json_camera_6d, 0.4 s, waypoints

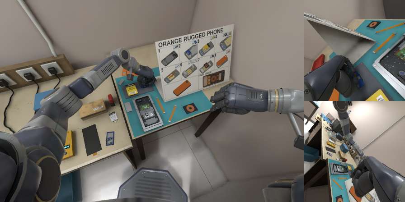R 204 25 443, -37 27 89, -88 -41 -24, 0, tips 21 44 80, 17 48 124, 6 43 74, -10 40 66, -22 39 60. L -27 -94 779, 1 55 83, -98 18 -11, 6, tips 17 -31 107, 19 -61 108, 6 -44 65, -10 -42 58, -21 -41 53. Base. Head 6 56. Camera 604, 0 -56 -83
{"right": {"position": [0.204, 0.025, 0.443], "rotation": [-0.295, 0.872, -0.391, -0.881, -0.407, -0.241], "gripper": 0.000, "thumb": [0.021, 0.044, 0.080], "index": [0.017, 0.048, 0.124], "middle": [0.006, 0.043, 0.074], "ring": [-0.010, 0.040, 0.066], "little": [-0.022, 0.039, 0.060]}, "left": {"position": [-0.027, -0.094, 0.779], "rotation": [0.205, 0.814, -0.544, -0.979, 0.176, -0.106], "gripper": 0.006, "thumb": [0.017, -0.031, 0.107], "index": [0.019, -0.061, 0.108], "middle": [0.006, -0.044, 0.065], "ring": [-0.010, -0.042, 0.058], "little": [-0.021, -0.041, 0.053]}, "base": [0.000, 0.000, 0.000], "head": [0.106, 0.979]}

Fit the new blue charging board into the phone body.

{"right": {"position": [0.204, 0.025, 0.442], "rotation": [-0.295, 0.872, -0.391, -0.881, -0.407, -0.242], "gripper": 0.000, "thumb": [0.021, 0.044, 0.081], "index": [0.017, 0.048, 0.124], "middle": [0.006, 0.043, 0.075], "ring": [-0.010, 0.040, 0.066], "little": [-0.022, 0.039, 0.060]}, "left": {"position": [-0.026, -0.095, 0.777], "rotation": [0.206, 0.810, -0.548, -0.978, 0.177, -0.106], "gripper": 0.005, "thumb": [0.017, -0.033, 0.107], "index": [0.018, -0.062, 0.108], "middle": [0.006, -0.044, 0.073], "ring": [-0.010, -0.041, 0.064], "little": [-0.022, -0.040, 0.057]}, "base": [0.001, 0.000, -0.001], "head": [0.103, 0.977]}
